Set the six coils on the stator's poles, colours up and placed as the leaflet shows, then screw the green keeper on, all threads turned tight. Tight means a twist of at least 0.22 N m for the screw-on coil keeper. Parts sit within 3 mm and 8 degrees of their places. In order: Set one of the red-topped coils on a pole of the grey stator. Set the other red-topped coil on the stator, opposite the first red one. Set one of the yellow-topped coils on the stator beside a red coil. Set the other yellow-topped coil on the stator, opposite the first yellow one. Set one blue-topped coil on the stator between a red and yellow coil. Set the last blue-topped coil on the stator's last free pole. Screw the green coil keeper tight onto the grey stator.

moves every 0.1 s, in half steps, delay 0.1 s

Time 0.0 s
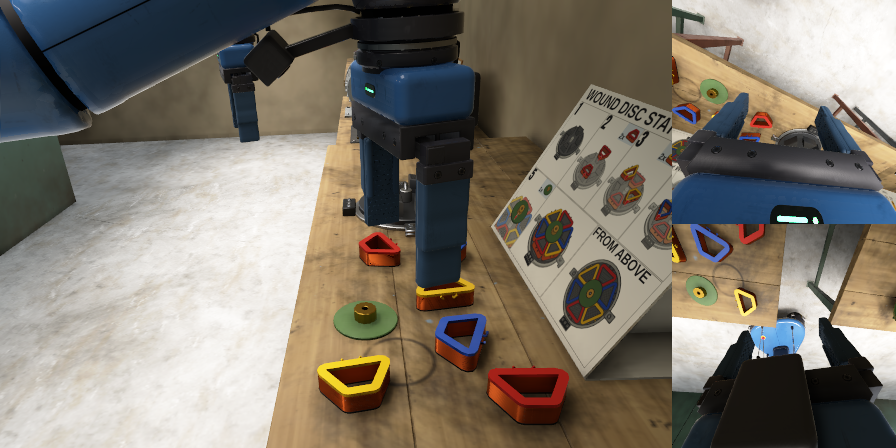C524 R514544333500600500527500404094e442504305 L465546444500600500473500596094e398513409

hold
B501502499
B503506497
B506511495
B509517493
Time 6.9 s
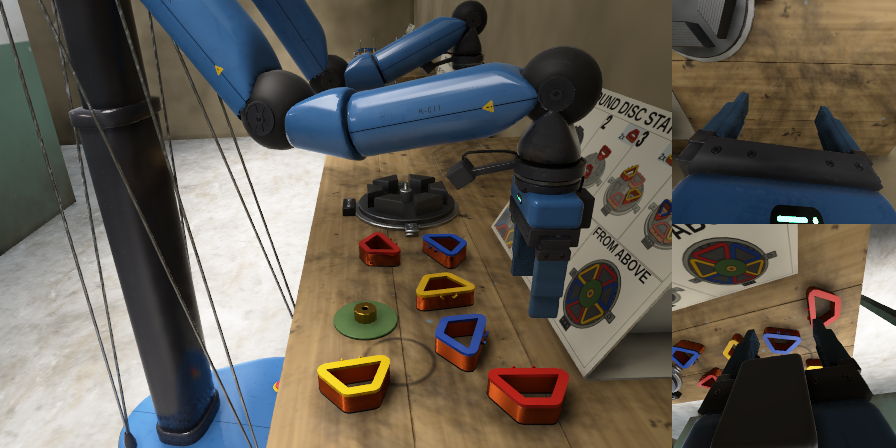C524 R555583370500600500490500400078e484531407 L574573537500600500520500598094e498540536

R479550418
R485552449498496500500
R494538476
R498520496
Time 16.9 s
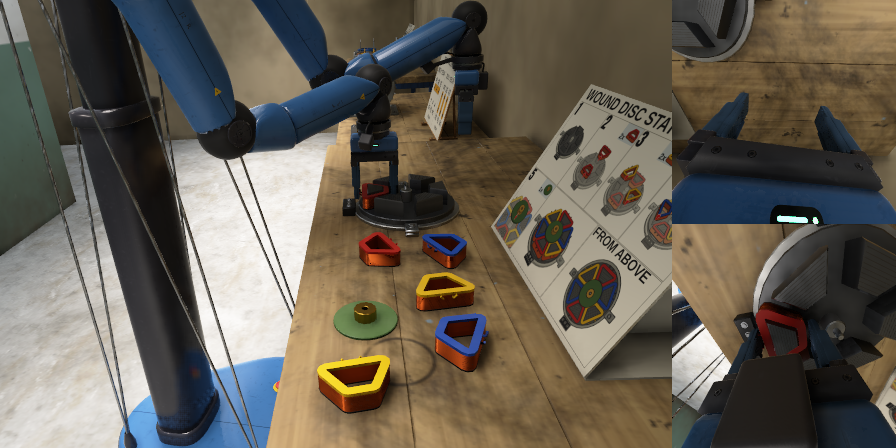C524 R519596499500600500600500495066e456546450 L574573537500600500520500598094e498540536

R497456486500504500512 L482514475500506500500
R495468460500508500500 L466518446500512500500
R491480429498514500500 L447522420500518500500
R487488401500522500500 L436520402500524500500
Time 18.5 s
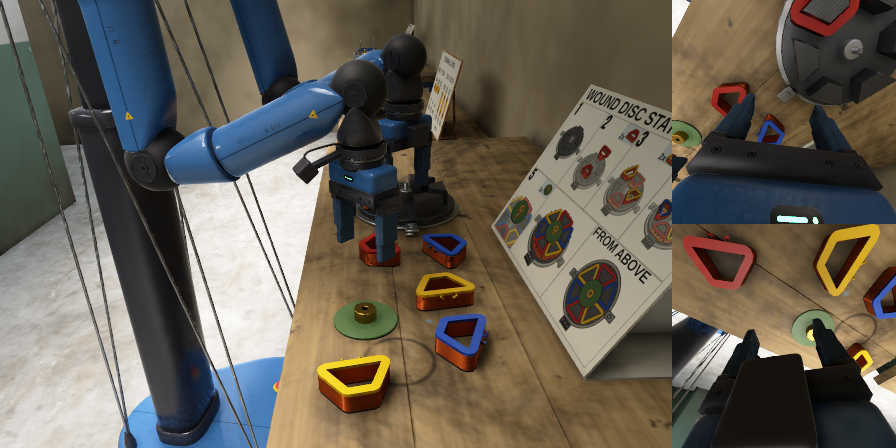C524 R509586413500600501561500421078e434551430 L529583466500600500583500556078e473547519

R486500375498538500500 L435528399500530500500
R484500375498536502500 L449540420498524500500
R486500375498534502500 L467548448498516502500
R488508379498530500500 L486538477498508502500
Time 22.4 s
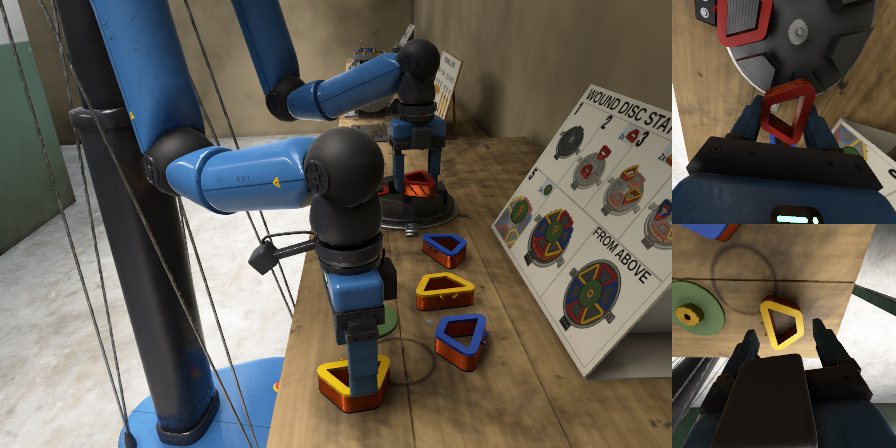C524 R503595362500600500516500401078e446549417 L539586479499600499600501508056e475547522

L555508578502514498500
L540512555502508500500
L520512531502506500500
L507508511500502498500
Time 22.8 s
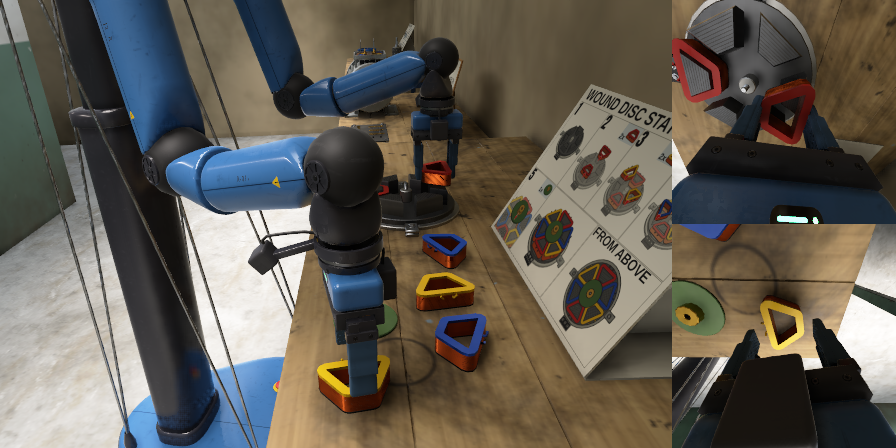C524 R503595362500600500516500401078e446549417 L550587496499600500600501497056e479547526

L500504500
hold
hold
hold
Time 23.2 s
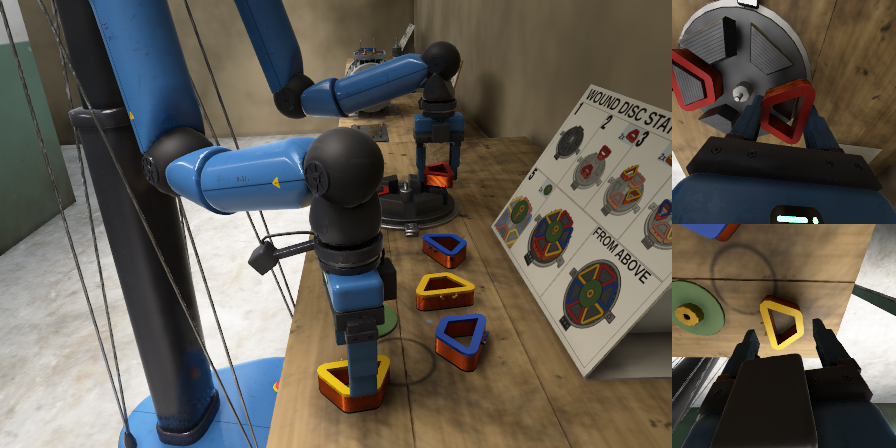C524 R503595362500600500516500401078e446549417 L551589497500600500600500496056e478547526

R502516500 L500508500
R502534500500502500500 L500520500
R500538500 L498530500
R500532500500500500468 L498534500
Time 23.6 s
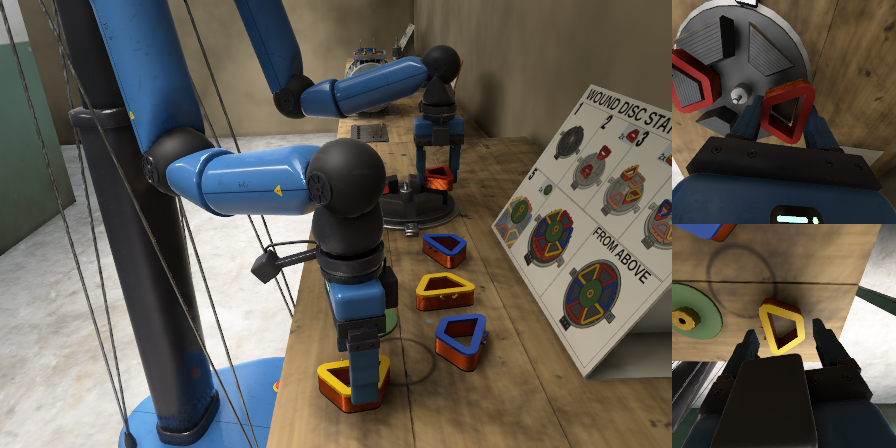C524 R504599362500600500516500401078e446549417 L551591497500600500600500496056e478547527

R500520500 L500532500
R500510500 L500528500500500500510
L500514500
hold
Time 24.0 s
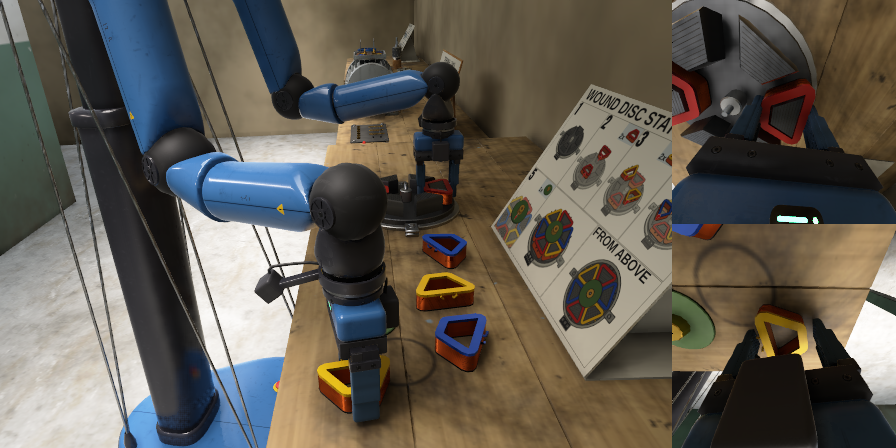C524 R504604362500600500516500401075e446549417 L551599497500600500600500496056e477547527

hold
hold
hold
R500474500 L498478500
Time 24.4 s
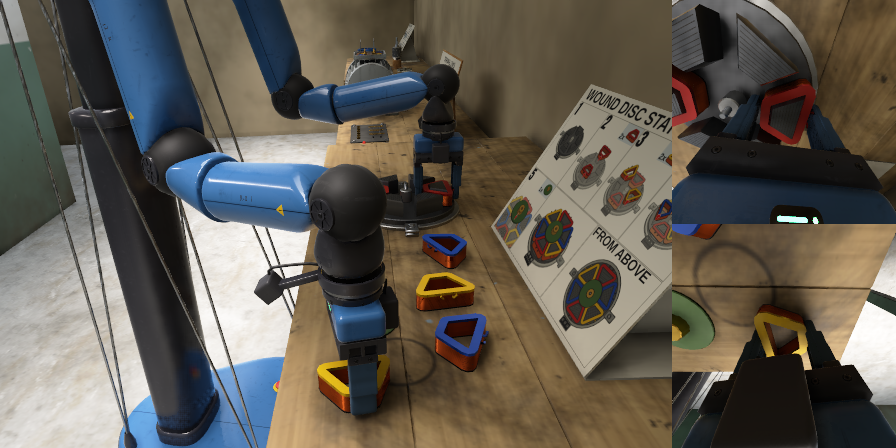C524 R504604362500600500516500401056e446549417 L551599497500600500600500496066e477547527

R500448502 L500458500
R505430516500504500500 L502450504
R511424539500508500500 L503452512
R519438573500510500500 L514464535
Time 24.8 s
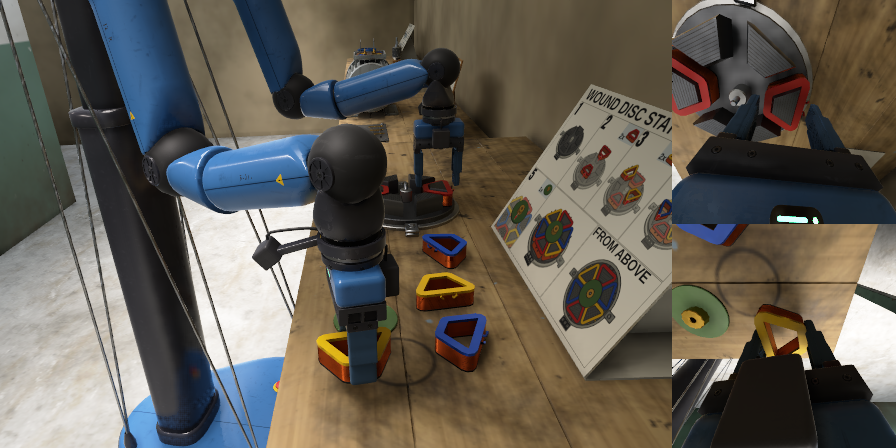C524 R504593365500600500514500401056e446549418 L551591498500600500600500496066e478547527

R527462604500512500500 L528476560
R532482620502514502500 L538488585
R536492625502516500500 L545496601
R536498627502518500500 L547500607
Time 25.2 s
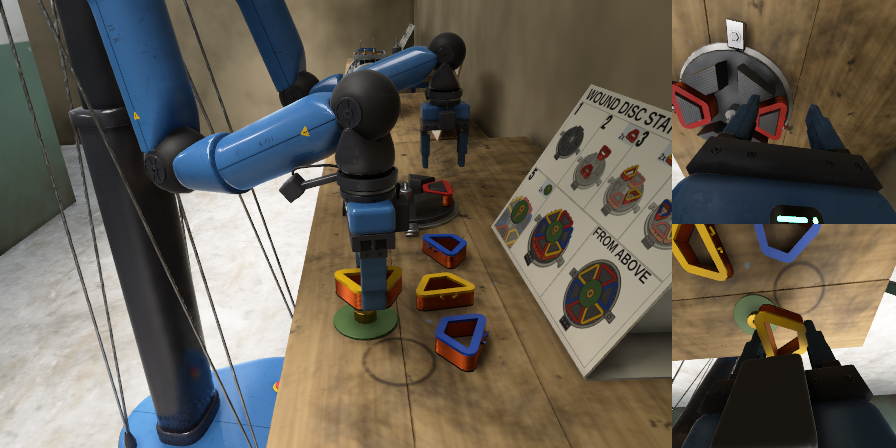C524 R510585387500600499504499400056e444550424 L558586513500600500600500496066e481546529

R536500627502518500500 L547500607
R536500625502518500500 L547500605
R536500627502520498500 L543500601
R536500627502520498500 L536500585
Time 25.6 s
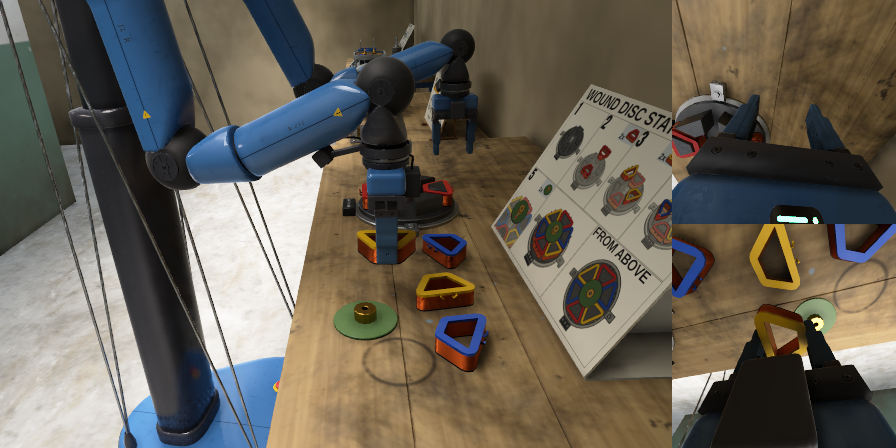C524 R518585415499600499490499401056e443550428 L568586536500600500600500496066e489544536

R536498627502520500500 L530500566
R536498627502520500500 L517500539
R536498627502520500500 L507500517
R534498627502520500500 L504498506
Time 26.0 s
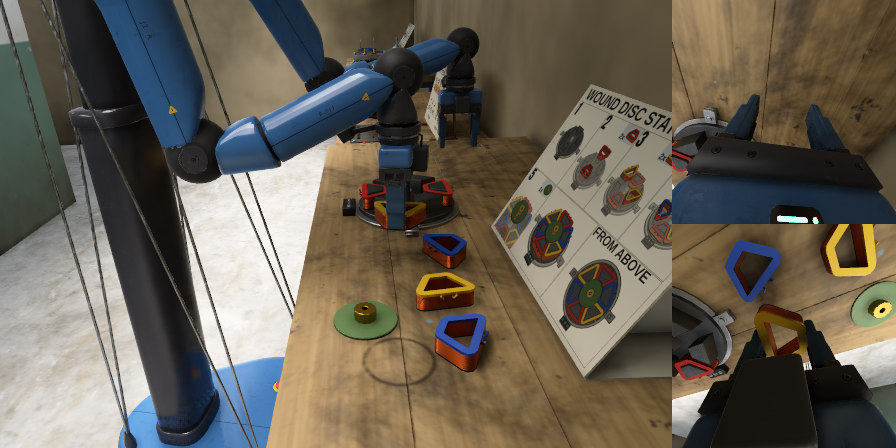C524 R525586443499600499474499403056e448549432 L573587549500600500600500496066e495541540

R534498627502518498500
R536500627500518498500
R535498629500518500500
R535498629502518500500
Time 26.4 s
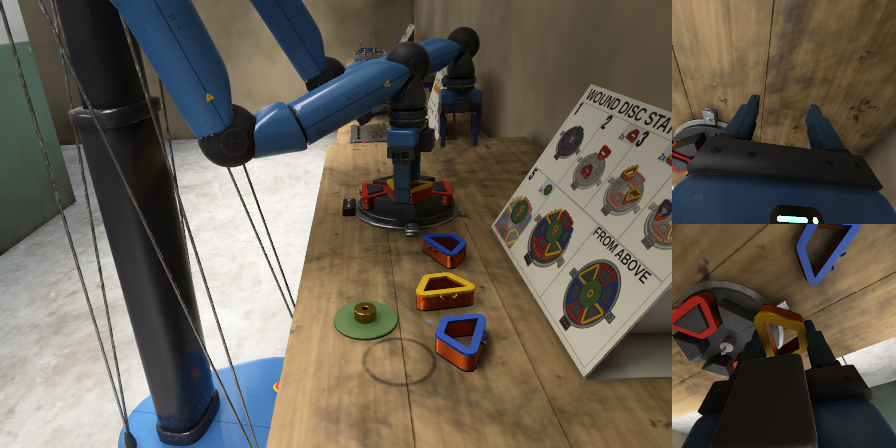C524 R533586471500600499461499408056e459546441 L573586549500600500600500496066e495541541

R536498627502516498500
R536498625502514498500
R534500619502514500500
R527504598502510500500 L498500500
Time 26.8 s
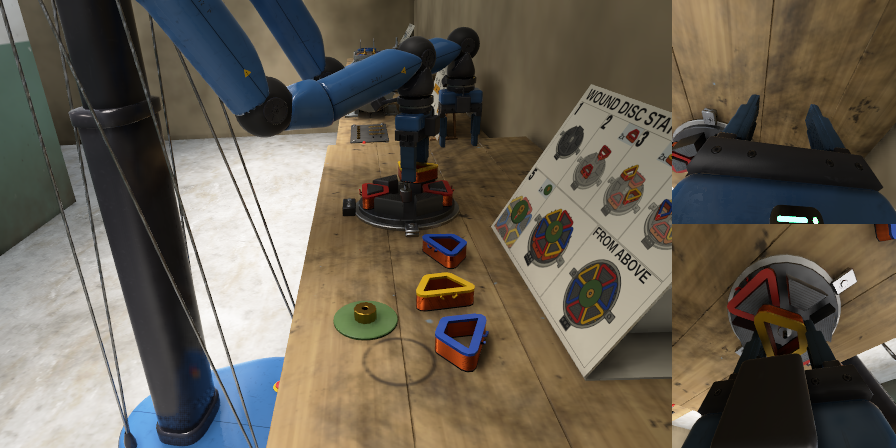C524 R540586498500600499450499413056e471538455 L574586549500600500600500496066e495541541

R519508573502506498500
R511510541502504498500
R505508512
R500504500
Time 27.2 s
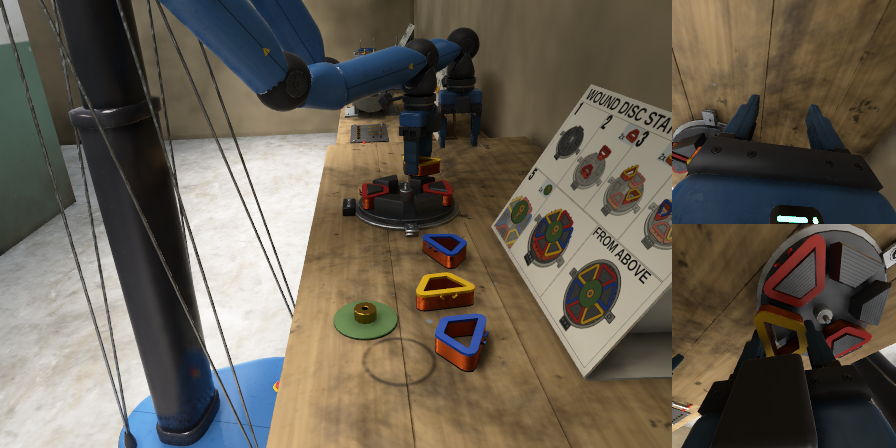C524 R543588512500600500446499416056e479530465 L573587550500600500600500496066e495541541

hold
R500498500
hold
hold
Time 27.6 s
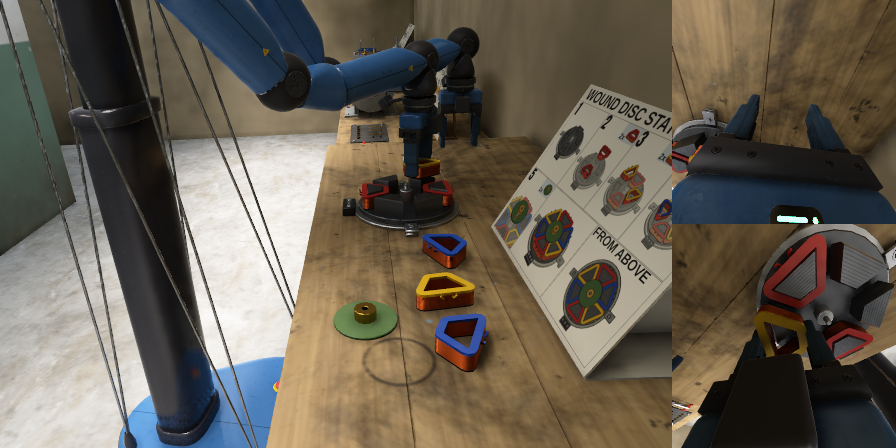C524 R543589512500600500446500416056e479530464 L573586549500600500600500496066e495541541

hold
R500508500
R500520500
R500530500
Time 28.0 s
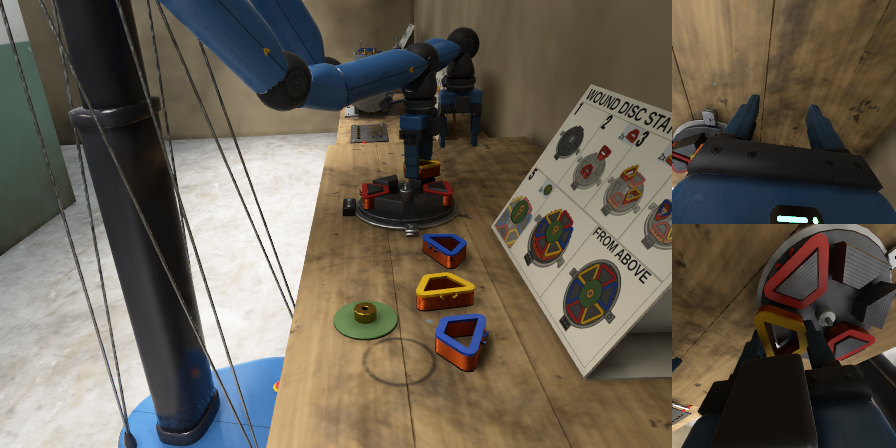C524 R544591512500600500446500416056e479530465 L573586549500600500600500496066e495541541

R500534500
R500532500
R500526500500500500510
R500514500
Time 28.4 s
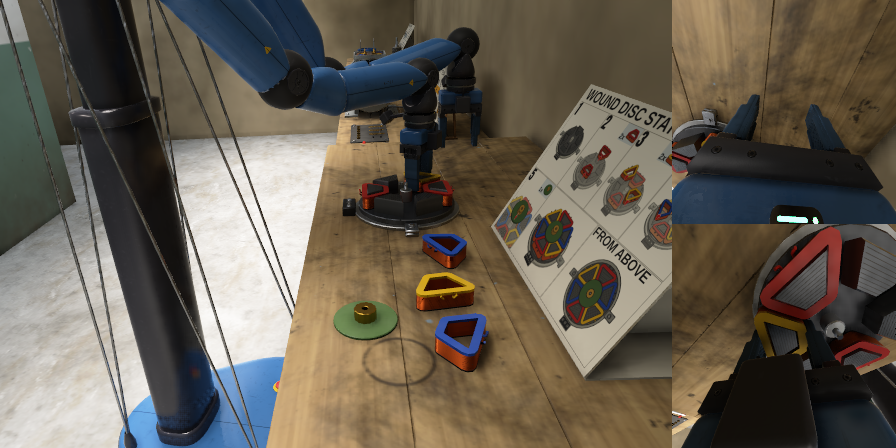C524 R544598512500600500446500416056e479530465 L573586549500600500600500496066e495541541

hold
hold
hold
hold
R498476500
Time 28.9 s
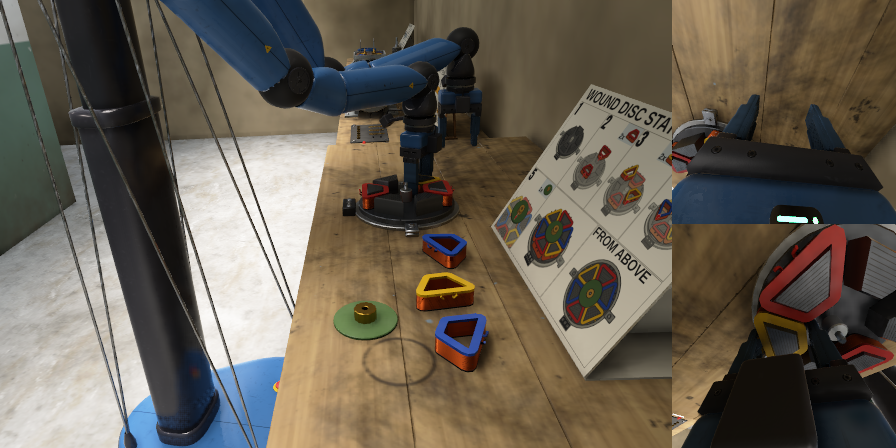C524 R544599512500600500446500416066e480529465 L573586549500600500600500496066e495541541

R498454500
R498450494
R497456482500496500512
R497468452500492500500
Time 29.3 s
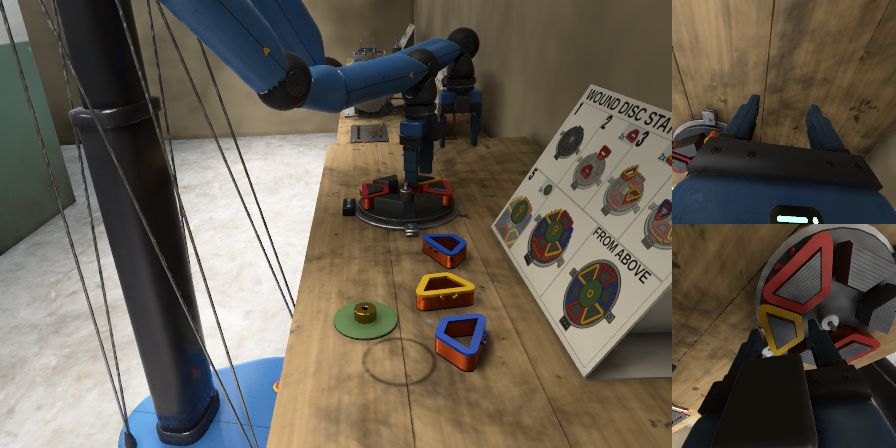C524 R544591511500600500446500416066e479530464 L573586549500600500600500496066e495541541

R493482419500488500500
R491492393500484500500
R490496377498480500500
R489500371498476502500
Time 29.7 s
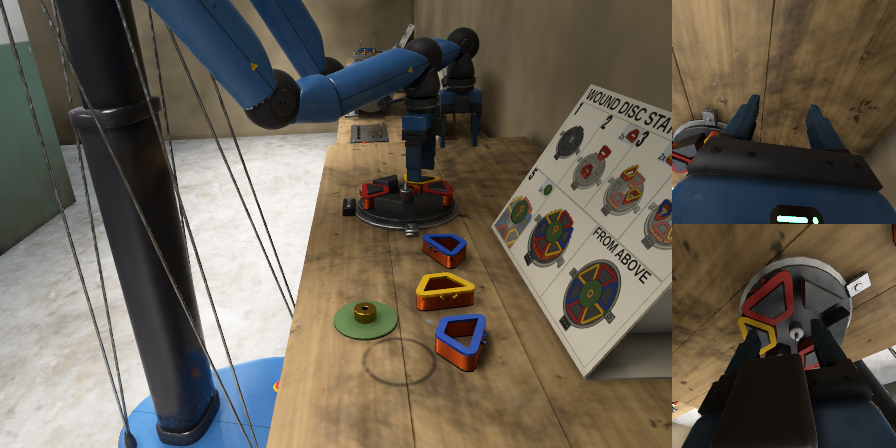C524 R543586495500600501454501411078e474537455 L573587549500600500600500496066e495541541

R489500371498472502500
R489500371500472500500
R489502371500472500500
R491502371498472500500
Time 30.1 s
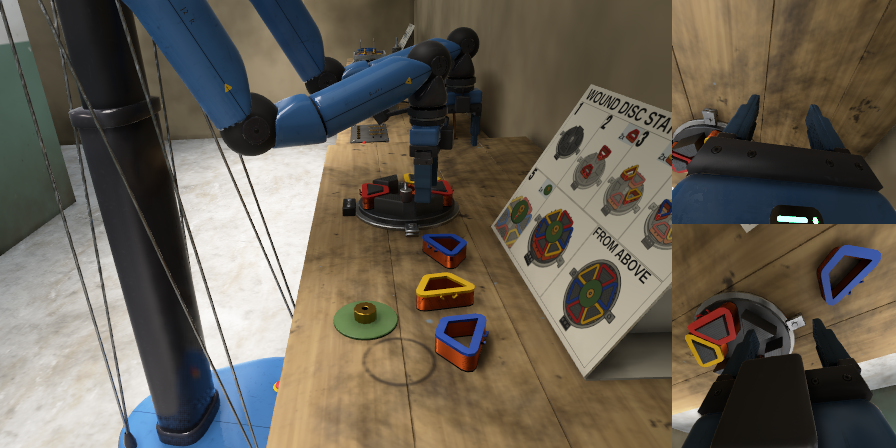C524 R541586467500600501473501404078e466543442 L573586549500600500600500496066e495541541

R491500371498472500500
R489500371498474500500
R489502371498474500500
R491508373498476502500
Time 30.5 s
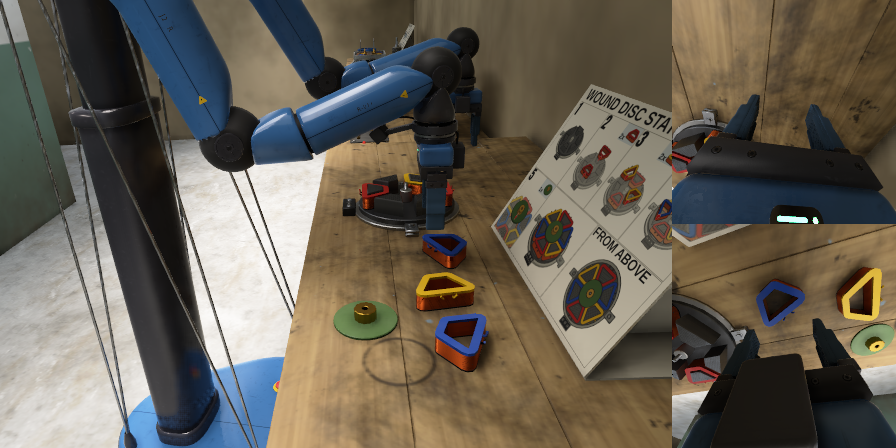C524 R539586438500600501493501400078e461546433 L573586549500600500600500496066e495541541

R492516379498480502500
R494532407498484500500
R496542440498488500500
R498534470
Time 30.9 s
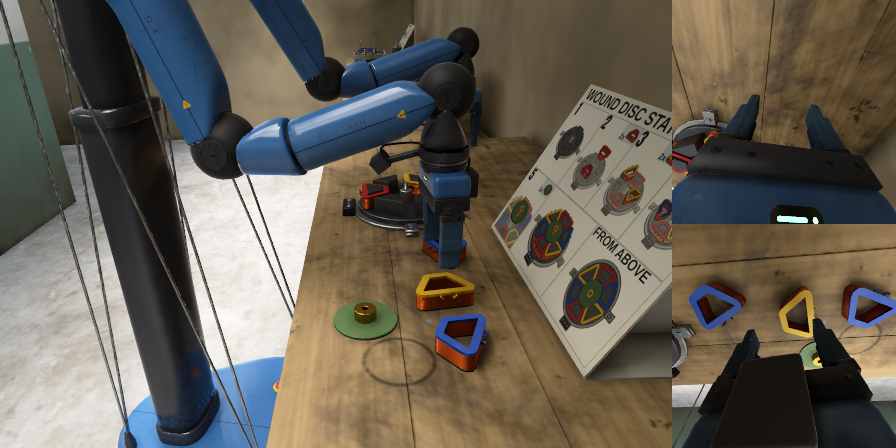C524 R537590414500600501509501400078e460546426 L573586549500600500600500496066e495541541

R499518490
hold
hold
hold
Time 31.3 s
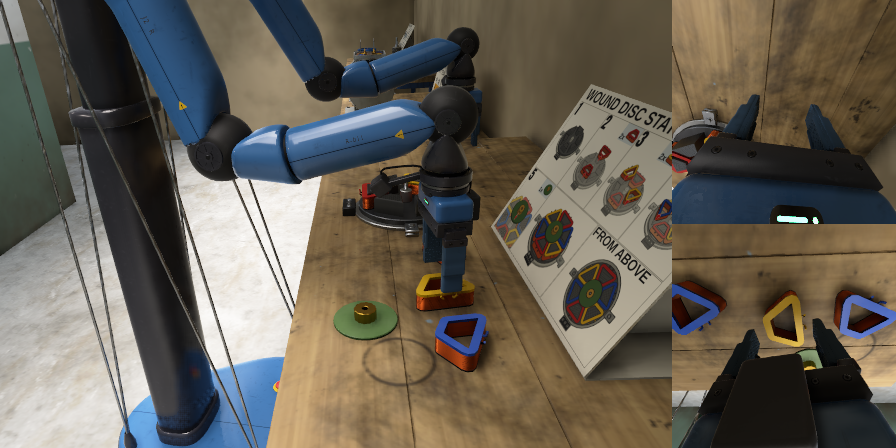C524 R537595410499600500512500401078e459547425 L573586549500600500600500496066e495541541

R500500500
R500504500
R502518502
R502532502500498500500
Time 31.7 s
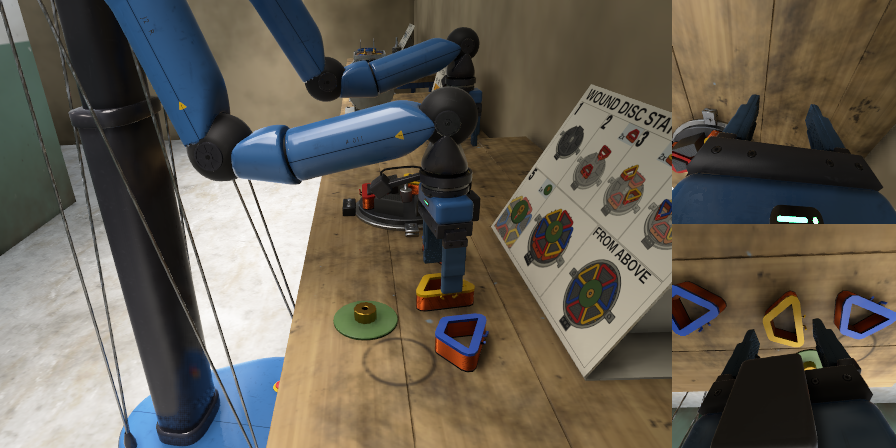C524 R537596410500600500512500401078e459547425 L573586549500600500600500496066e495541541

R502536500
R500532500500500500468
R500522500
R500512500
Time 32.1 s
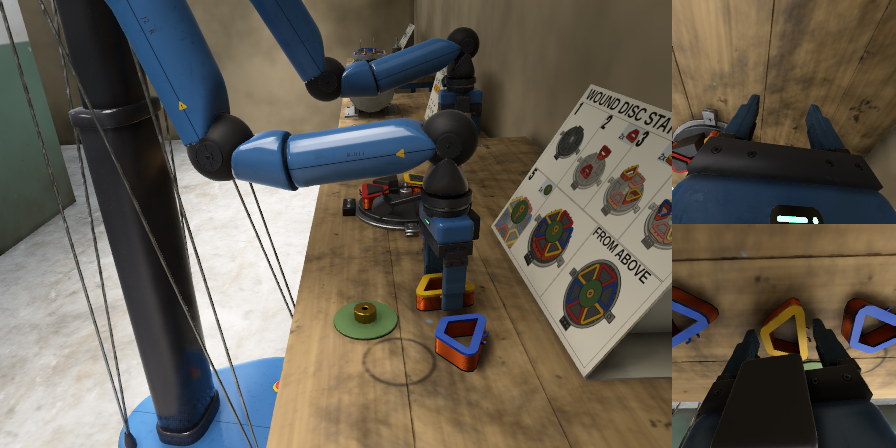C524 R537603410499600500512500401078e459547425 L573586549500600500600500496066e495541541

hold
hold
hold
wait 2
R498476500
